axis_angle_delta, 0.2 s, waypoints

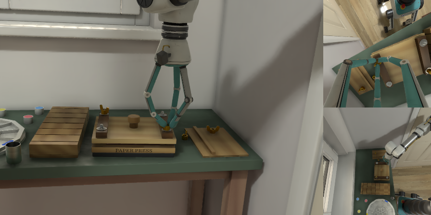R 368 -384 84, 1 0 -100, 72 69 1, 11, tips 0 -11 198, 11 4 198, -11 8 198. Base. Camera -451 -380 380, 95 2 -30, 4 -100 5

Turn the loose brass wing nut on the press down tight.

position: -0.3 0.5 0.0; rotation: 0.01 0.01 -1.00 45.2; gripper: 2.1; thumb: 0.0 -0.4 0.2; index: 0.4 0.5 0.3; middle: -0.5 0.1 0.2
base: 0.0 0.0 0.0
